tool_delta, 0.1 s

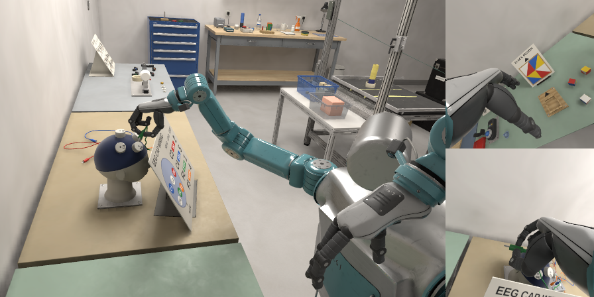R -211 443 940, -31 93 -18, -94 -27 22, 2, tips 19 32 107, 21 54 110, 6 45 63. L 212 357 370, 0 100 0, 93 0 36, 96, tips 15 12 123, 21 -106 124, 4 -106 125. Base. Camera 793, 4 45 89, 100 -8 0

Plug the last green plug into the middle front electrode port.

R497502499500499501498t500503497i499490494m500500500 L500500500 B500500500
